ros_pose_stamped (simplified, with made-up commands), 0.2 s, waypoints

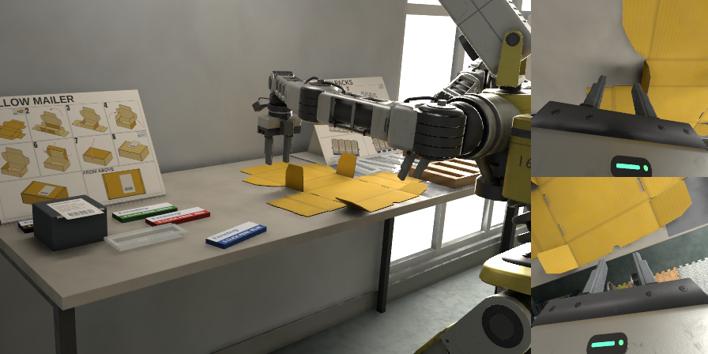R 328 -96 91, 42 -6 -90, -14 -99 0, 46. L 617 110 96, 4 -1 -100, -13 -99 1, 46. Base. Camera -578 1168 474, 74 -63 -26, -64 -77 4
right_pose: {position: {x: 0.3278, y: -0.0956, z: 0.0908}, orientation: {x: 0.974, y: -0.067, z: 0.218, w: 0.017}}
right_gripper: {position: 0.0461}
left_pose: {position: {x: 0.6169, y: 0.1102, z: 0.0961}, orientation: {x: 0.998, y: -0.066, z: 0.020, w: 0.006}}
left_gripper: {position: 0.0458}
base: {forward: 0.0000, left: 0.0000, turn_left: 0.000}

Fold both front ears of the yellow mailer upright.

right_pose: {position: {x: 0.3280, y: -0.0955, z: 0.0908}, orientation: {x: 0.974, y: -0.066, z: 0.217, w: 0.016}}
left_pose: {position: {x: 0.6296, y: 0.1067, z: 0.0948}, orientation: {x: 0.997, y: -0.066, z: 0.026, w: 0.003}}
